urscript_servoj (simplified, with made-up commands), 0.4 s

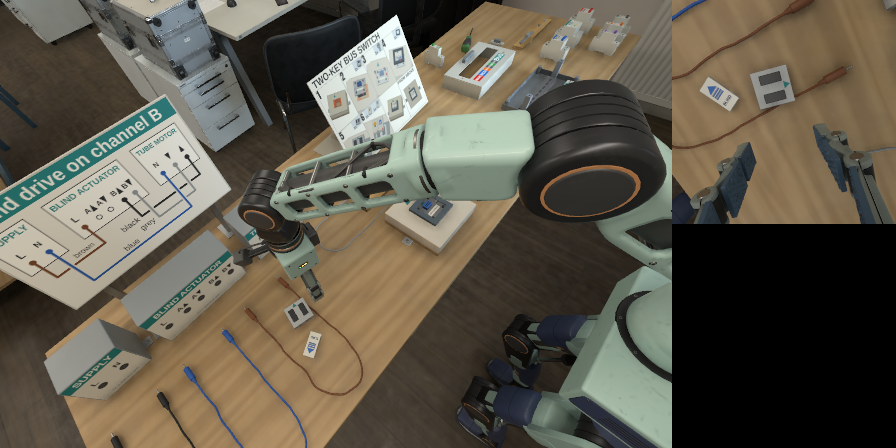R joints -29 49 1 67 -1 64 -47, 569 308 125, -1 0 -100, 98 -22 -1, 65. Torso joints 407. Base. Camera 284 413 743, 45 -34 -83, -72 -68 -12
servoj([-0.5115, 0.8581, 0.0123, 1.1766, -0.0098, 1.1151, -0.8244])
rq_move(134)
set_torso([0.407])
set_base([0.000, 0.000, 0.0000])

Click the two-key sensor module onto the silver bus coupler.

servoj([-0.5723, 1.0438, 0.0144, 0.9817, -0.0118, 1.1237, -0.7379])
set_base([0.000, 0.000, -0.0001])
